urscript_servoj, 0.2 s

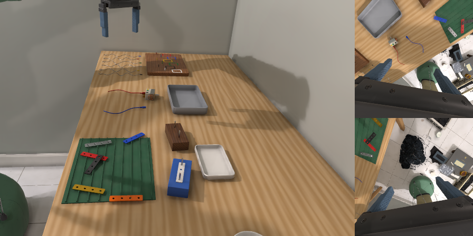R joints 95 29 -81 114 -82 98 -94, 641 18 268, 0 0 -100, 0 -100 0, 110. L joints 114 78 -101 117 100 -99 39, 627 483 278, 0 0 -100, 0 -100 0, 110. Torso joints 627. Camera 1376 -111 498, -55 68 -49, 75 66 8
servoj([1.6597, 0.5114, -1.4217, 1.9910, -1.4272, 1.7117, -1.6466]) # right
rq_move(0) # right
servoj([1.9845, 1.3536, -1.7604, 2.0340, 1.7391, -1.7192, 0.6846]) # left
rq_move(0) # left
set_torso([0.627])

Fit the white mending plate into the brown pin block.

servoj([1.9844, 1.3531, -1.7602, 2.0338, 1.7405, -1.7193, 0.6851]) # left
rq_move(93) # left
